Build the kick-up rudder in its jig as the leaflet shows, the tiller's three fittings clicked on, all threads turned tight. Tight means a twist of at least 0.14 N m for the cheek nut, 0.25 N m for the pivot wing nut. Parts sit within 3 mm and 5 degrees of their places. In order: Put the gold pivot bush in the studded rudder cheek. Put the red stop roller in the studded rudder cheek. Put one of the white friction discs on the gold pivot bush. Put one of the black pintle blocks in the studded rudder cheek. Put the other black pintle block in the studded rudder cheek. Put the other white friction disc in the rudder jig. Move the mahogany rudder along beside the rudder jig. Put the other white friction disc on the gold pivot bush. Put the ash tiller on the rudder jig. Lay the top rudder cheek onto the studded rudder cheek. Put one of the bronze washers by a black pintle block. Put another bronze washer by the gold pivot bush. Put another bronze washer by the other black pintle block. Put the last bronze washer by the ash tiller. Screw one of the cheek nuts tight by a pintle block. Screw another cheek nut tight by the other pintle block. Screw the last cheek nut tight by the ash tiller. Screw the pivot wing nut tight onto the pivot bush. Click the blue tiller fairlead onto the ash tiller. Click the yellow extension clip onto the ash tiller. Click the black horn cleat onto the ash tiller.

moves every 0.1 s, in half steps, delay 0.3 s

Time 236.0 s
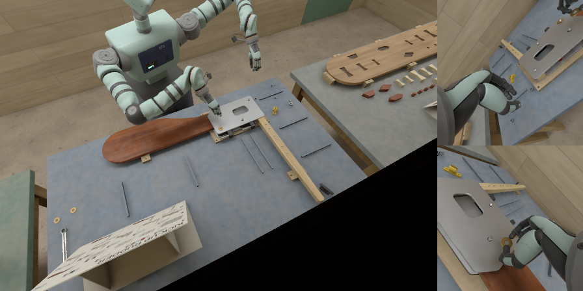C559 R492693413509599508563500423009t514524590i515554592m505538553e409666391 L538674471500600500453500588012t513473604i518448605m503449605e515625565

R497504497
hold
hold
hold
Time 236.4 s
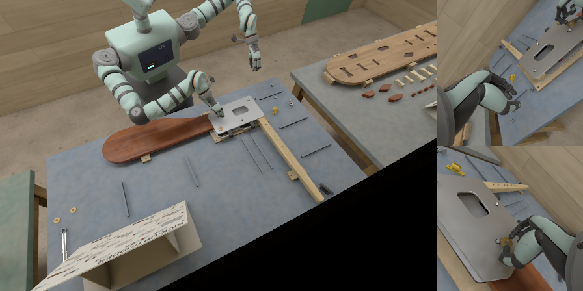C559 R492697413510599508563500423009t514524590i515554592m505538553e408669392 L538674471500600500453501588012t513473604i518448605m503449605e515625565

hold
R502498504512500488500
R508500507520500476500
R507498506518500476500
R504498505515500480500
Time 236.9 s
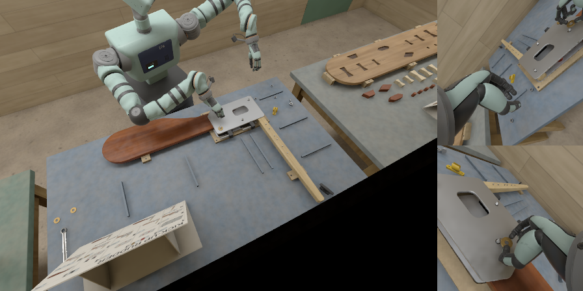C559 R493697413514598512563500423009t514524590i515554592m505538553e407670391 L538674471500600500453501588012t513473604i518448605m503449605e515625565

R503502501t501506498i501493497m500500499
R500506500503500497500
R496508502
R496508502
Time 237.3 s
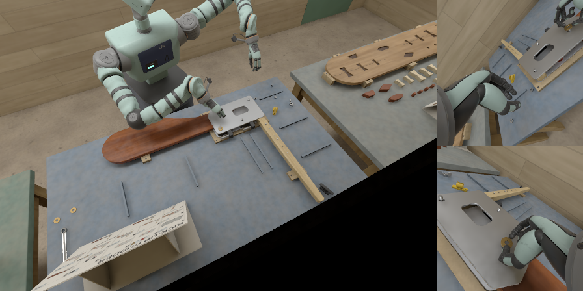C559 R495697414527594522563500423009t514524590i515554592m505538553e403676391 L538674471500600500453501588012t513473604i518448605m503449605e515625565

R498512501
R497514499
R497508499
hold
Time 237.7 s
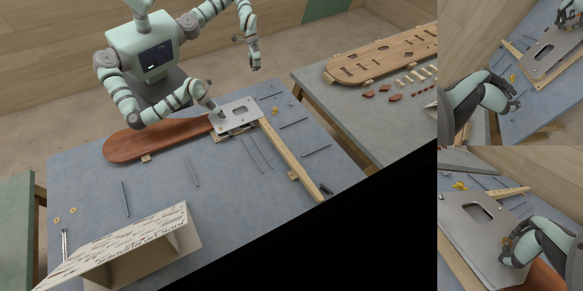C559 R495700414527593523563500423010t515523591i515553591m505538552e402677391 L538674471500600500453500588012t513473604i518448605m503449605e515625565

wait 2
Rt500504499i500497499
Rt500501500i500499500
Rt500499500i500501500
Rt500498500i500502500
Rt500497500i500503500
Rt499496500i499504500
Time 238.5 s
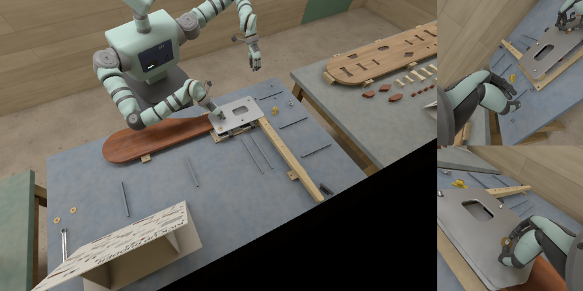C559 R495701414527593523563500423010t515523591i515554591m505538552e402678391 L538674471500600500453501588012t513473604i518448605m503449605e515625565

Rt499495501
R496498502t499495501i499503500
hold
Ri500501500
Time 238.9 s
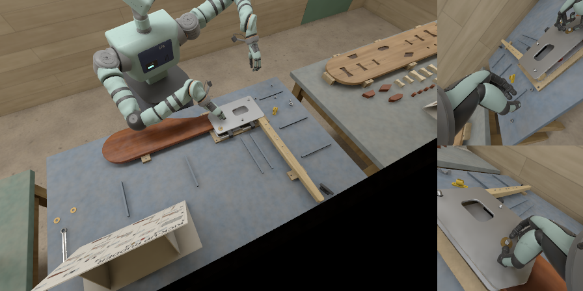C559 R495701414527594523563500423014t515520590i514557591m505538552e402678391 L538674471500600500453500588012t513473604i518448605m503449605e515625565

R498494501
R498484501
R497472499t499500500m500500502
R496462500t500502499m500499505
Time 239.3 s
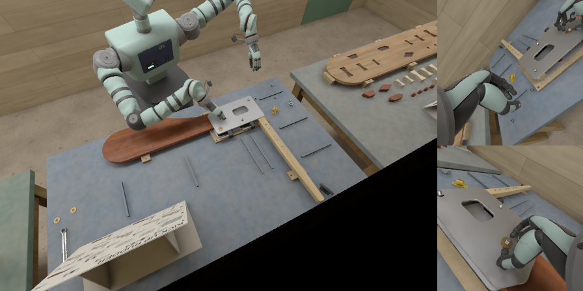C559 R495701414527594523563500423018t514517591i514559591m505538552e402678391 L538674471500600500453500588012t513473604i518448605m503449605e515625565

R496456502m500498506
R498454501i500501500m500499506
R498462501t500501500m500500505
R496480502
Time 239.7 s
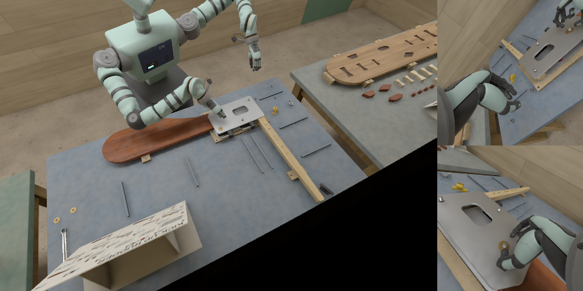C559 R495695414527594523563500423018t514518591i514559591m505537555e404674390 L538674471500600500453501588012t513473604i518448605m503449605e515625565

R496492502m500500502
hold
Rm500500501
R497496499
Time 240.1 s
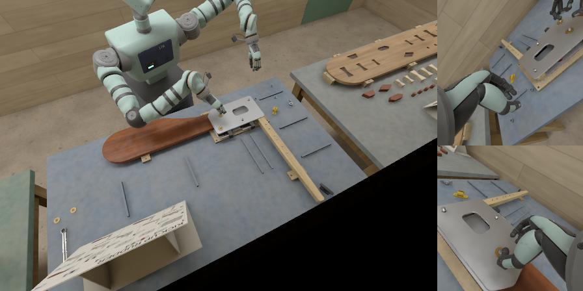C559 R495689414527594523563500423016t514519590i514560591m505536562e404671390 L538674471500600500453500588012t513473604i518448605m503449605e515625565

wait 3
R475496485498500501500
R450496468498502501500
R431496455499504503500
R418496445498504505500
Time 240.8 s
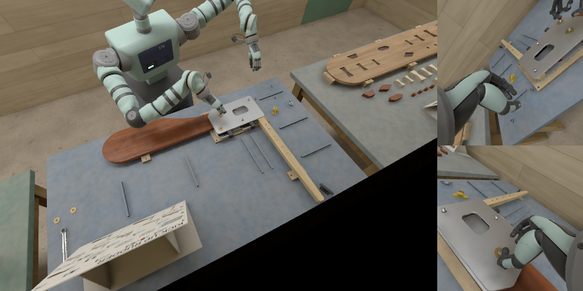C559 R494689413527594522563500423016t514519590i514560591m505536562e403671389 L538674471500600500453501588012t513473604i518448605m503449605e515625565

R411498440496504506500
R411498440496504506500
R413496439496504506500
R411496440496504506500
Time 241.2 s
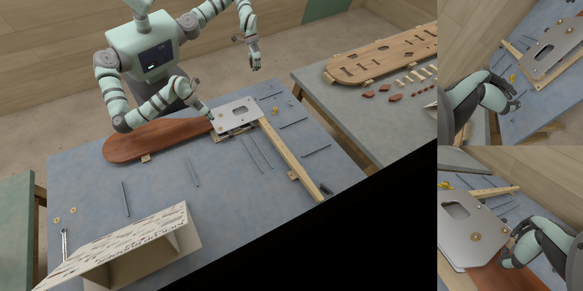C559 R475689399525595519561499421016t514519590i514560591m505536562e386671381 L538674471500600500453501588012t513473604i518448605m503449605e515625565

R410496438496504506500
R410498438498504505500
R410498438498504505500
R411496440496504506500
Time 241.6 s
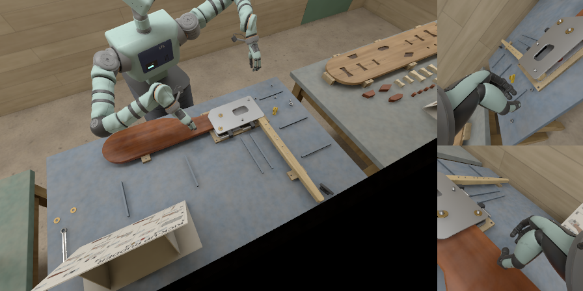C559 R455689385523596515558499419016t514519590i514560591m505536562e366669377 L538674471500600500453501588012t513473604i518448605m503449605e515625565

R413496439496504506500e413482516
R413496439496504506500
R411498440496504506500
R412498441498504505500
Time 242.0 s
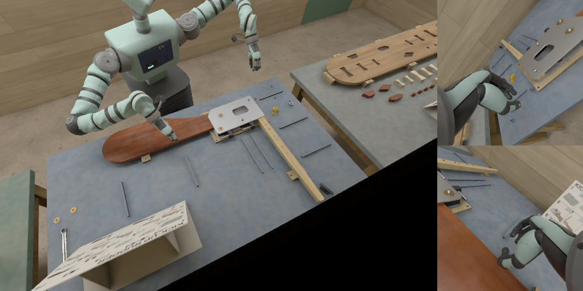C559 R439689373520597513556499417016t514519590i514560591m505536562e344664379 L538674471500600500453501588012t513473604i518448605m503449605e515624565

R414496441498504505500
R414496441496504506500
R413496439496506506500e449466532
R414496441496506506500
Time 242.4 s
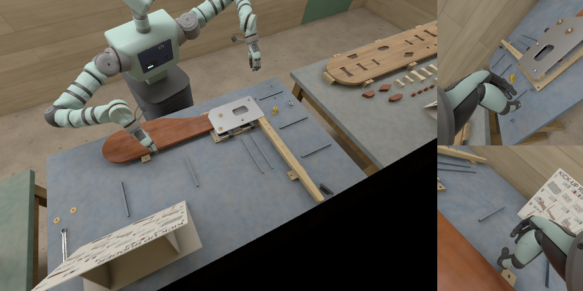C559 R419688359517598511554500416016t514519590i514560591m505536562e326656385 L538674471500600500453501588012t513473604i518448605m503449605e515624565

R414498441496504506500
R412498441496504506500
R412496441496504506500
R414496441498504505500e482486519
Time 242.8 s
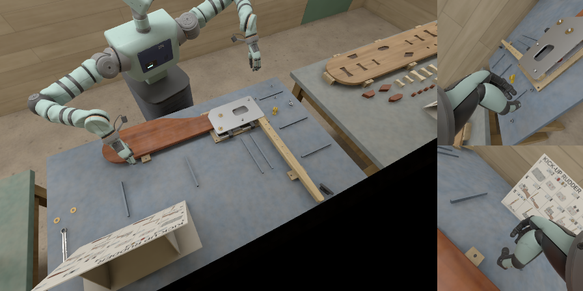C559 R400688345513599507551500414016t514519590i514560591m505536562e314647393 L538674471500600500453501588012t513473604i518448605m503449605e515624565

R414496441498506505500e486506513
R412498441496506506500e487516510
R412496441496504506500
R413496443496504506500
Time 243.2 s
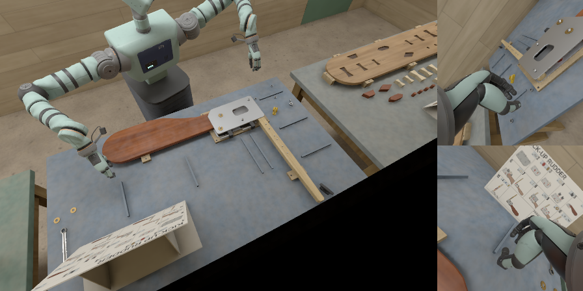C559 R379688329509599505548500412016t514519590i514560591m505536562e310643398 L538674471500600500453500588012t513473604i518448605m503449605e515625565

R413498443496506506500
R414498442496506506500
R416504441497504508500
R419512442497504508500
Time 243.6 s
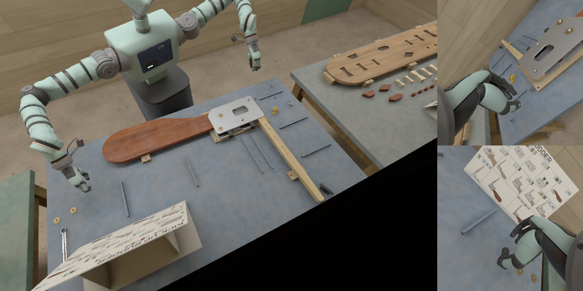C559 R362688317506600503546500411016t514519590i514560591m505536562e308647398 L538674471500600500453501588012t513473604i518448605m503449605e515624565

R433530454496504506500
R449548466498504505500
R475552483
R494544496
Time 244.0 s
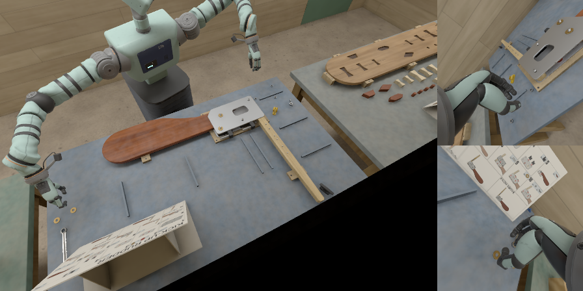C559 R342693303502600501543500410016t514519590i514560591m505536562e312653395 L538674471501600500453500588012t513473604i518448605m503449605e515624565

R501524502
R503506503498500501500
hold
R502498504
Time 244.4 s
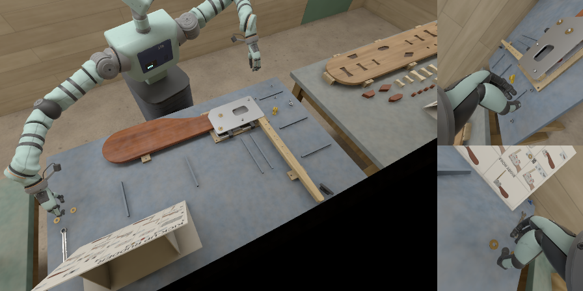C559 R340701301501600501542500409016t514519590i514560591m505536562e314659393 L538674471501600500453500588012t513473604i518448605m503449605e515624565

hold
hold
hold
hold
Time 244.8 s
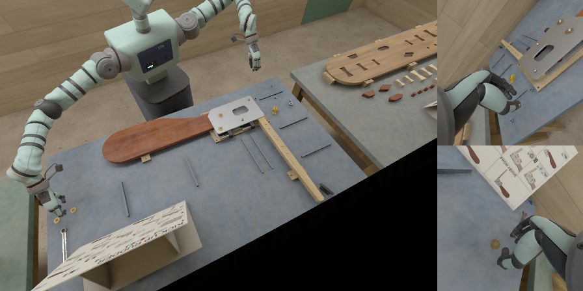C559 R340701302500600500542500409016t514519590i514560591m505536562e314659393 L538674471501600500453500588012t513473604i518448605m503449605e515624565

hold
R502496504
hold
R500496504
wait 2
R505510498
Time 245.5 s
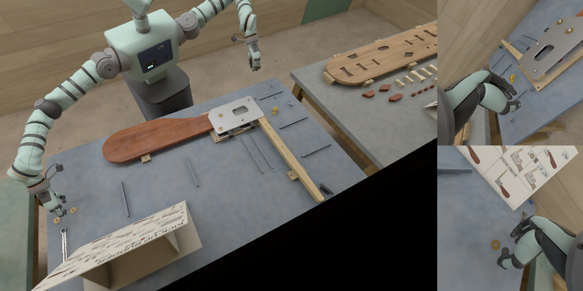C559 R341701302500600500542500409016t514519590i514560591m505536562e314659394 L538674471501600500453500588012t513473604i518448605m503449605e515624565

R508526494498502501500
R506532495
R502530499
R501524502
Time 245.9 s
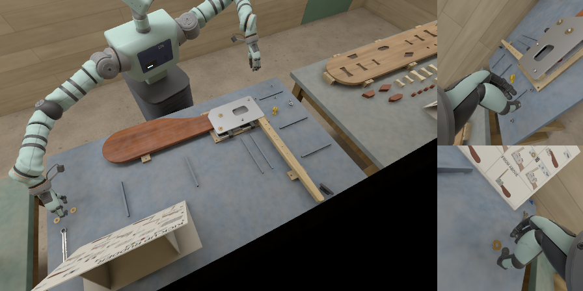C559 R342705301500600500542500409016t514519590i514560591m505536562e315661393 L538674471501600500453500588012t513473604i518448605m503449605e515624565

R499516503
R499514503
R501514502
R501506502
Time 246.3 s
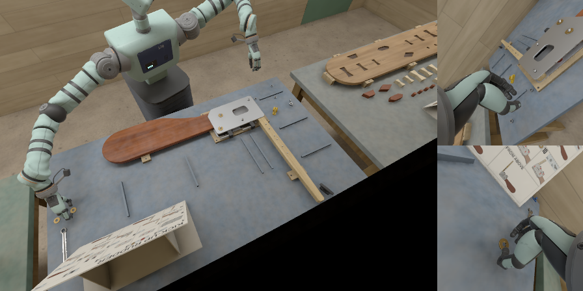C559 R342711300500600499541499409016t514519590i514560591m505536562e316665393 L538674471501600500453500588012t513473604i518448605m503449605e515624565

R499502503501500502500
hold
Ri500501501
R499500503t500502500i500498501
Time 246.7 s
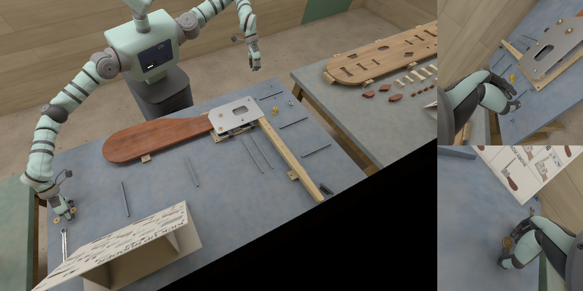C559 R342713300500600500541500409016t514519590i514559591m505536562e317666392 L538674471501600500453501588012t513473604i518448605m503449605e515624565

Rt500505500i500496501
hold
R499500503i500496501
Ri500496501
Ri500496501
Rt500497500i500500501
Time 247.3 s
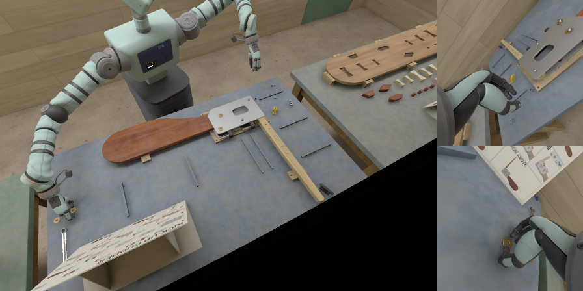C559 R342712300500600500541500409010t514524590i514556591m505536562e317666392 L538674471500600500453500588012t513473604i518448605m503449605e515624565

Rt500500499i500498499m500500499
Rt500502499m500500498
Rt501504499i501496499m500500497
R499498503m500500497
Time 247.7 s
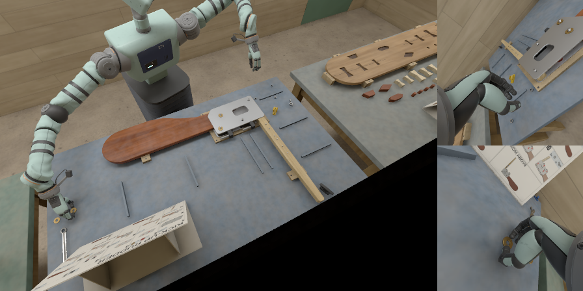C559 R342712300500600500541500409010t514522590i515554591m505536562e317666392 L538674471500600500453500588012t513473604i518448605m503449605e515624565

Rm500500497
R499498503
R499494503m500500498
R499490503
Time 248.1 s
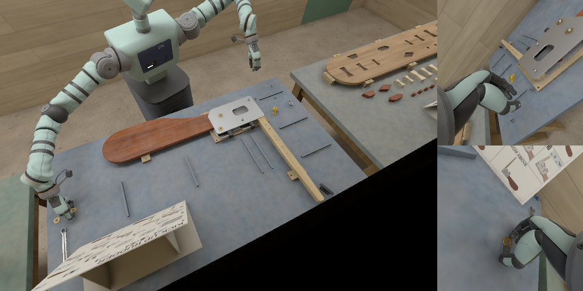C559 R342712300499600500541500409009t514523590i515554591m505536558e317666392 L538674471501600500453501588012t513473604i518448605m503449605e515624565

R499484503
R499478503t500505498i500495498m500501499
R499476503
R501474502t500506498i501494498m500500498
R501460502
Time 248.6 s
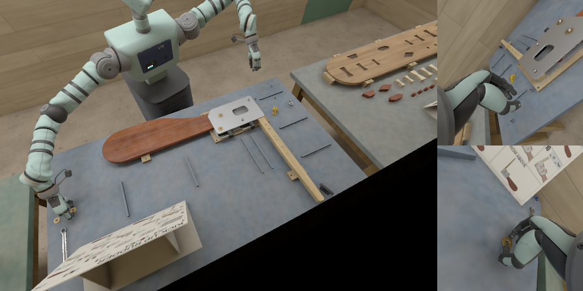C559 R342711300499600500541500409009t515523590i515554591m505536557e316664393 L538674471501600500453500588012t513473604i518448605m503449605e515624565

R502444504i501493497m500500498
R510430508499498498500
R524422518501498497500
R549434530502498499500t500507497m500501499
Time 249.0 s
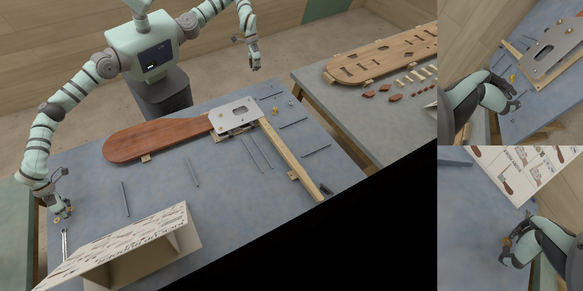C559 R342704300499600500541500409009t514523591i515554592m505537555e316660392 L538674471501600500453500588012t513473604i518448605m503449605e515624565

R573454544501496497500
R583476552501496497500
R588488554501496497500
R591494555503496497500
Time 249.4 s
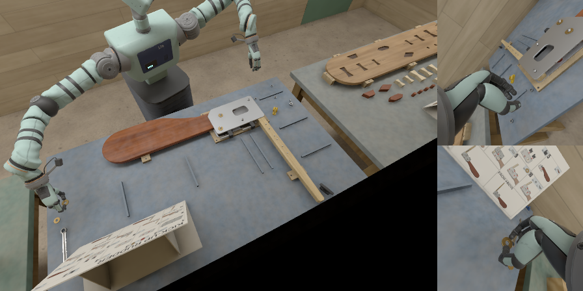C559 R350689305500600500543500410010t514523591i515554592m505538554e313651394 L538674471501600500453500588012t513473604i518448605m503449605e515624565

R591498555503496497500
R588498554501496497500
R588496554501496497500
R590496553503496497500
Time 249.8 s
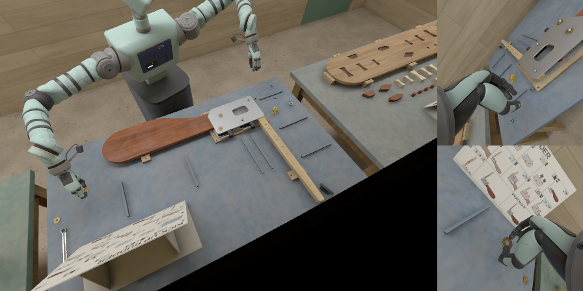C559 R370688317501600501545500411010t514523591i515554592m505538553e313647394 L538674471501600500453500588012t513473604i518448605m503449605e515624565

R590498553503494497500
R590498553500494496500
R590498553
R590496553501496497500
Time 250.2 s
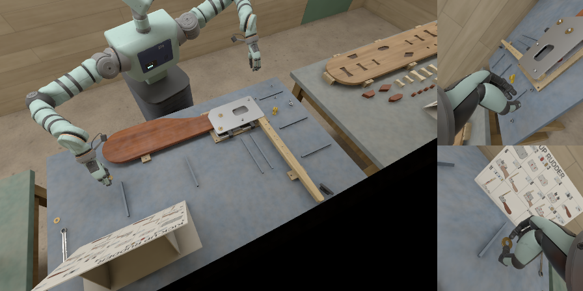C559 R390688328502600502548501412010t514523591i515554592m505538553e318650390 L538674471501600500453500588012t513473604i518448605m503449605e515624565

R588496554503496497500
R588496554501496497500
R590496553501496497500
R589498552501496497500
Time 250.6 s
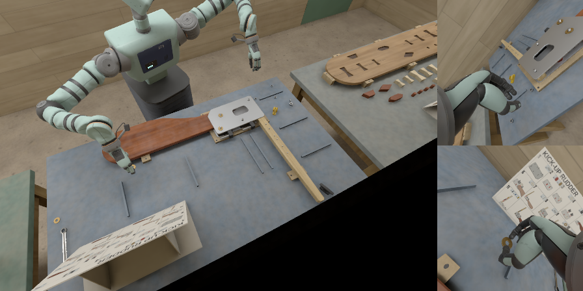C559 R410688340504600502550500414010t514523591i515554592m505538553e329656383 L538674471501600500453500588012t513473604i518448605m503449605e515624565

R588498552501496497500e582530478
R588496554501496497500
R588496554501496497500
R588496552501496497500
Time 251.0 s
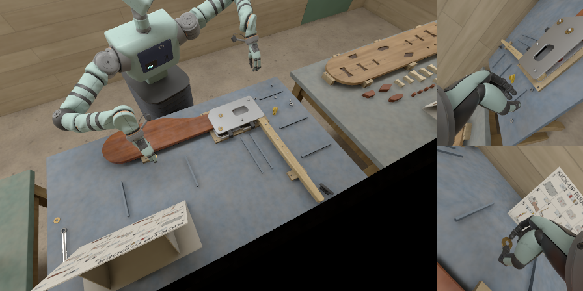C559 R431688352505600503553500415010t514523591i515554592m505538553e346662378 L538674471501600500453500588012t513473604i518448605m503449605e515624565

R588498552501496497500
R588496552501496497500
R586496553501496497500
R586498553501496497500
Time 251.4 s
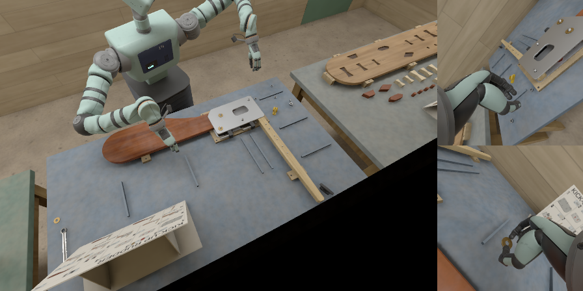C559 R451688363506600504555500416010t514523591i515554592m505538553e366664376 L538674471501600500453500588012t513473604i518448605m503449605e515625565

R588498552500496496500
R588496552502496495500
R588496552503496497500
R587496551501496497500
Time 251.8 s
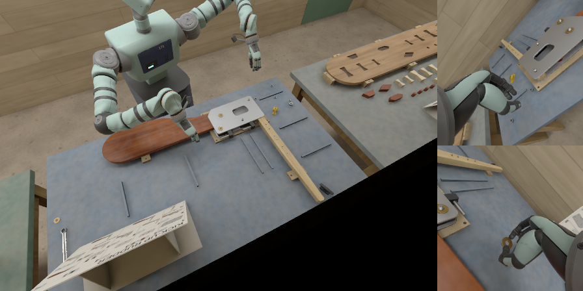C559 R474688377507600505558500418010t514523591i515554592m505538553e386664379 L538674471500600500453500588012t513473604i518448605m503449605e515625565

R585496551500496496500
R585496551500496496500
R587498551500496496500
R587502551500496496500
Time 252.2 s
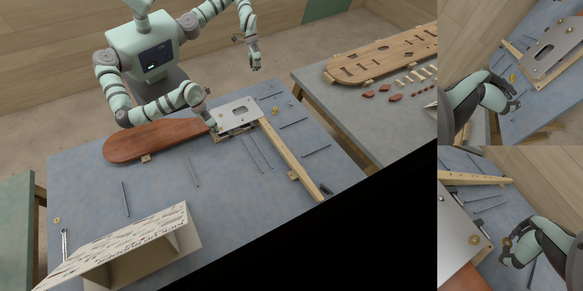C559 R491687387508599507560501420010t514523591i515554592m505538553e405663387 L538674471500600500453500588012t513473604i518448605m503449605e515624565

R581506549500496496500
R564518539500496496500
R543530527
R521532512501498497500
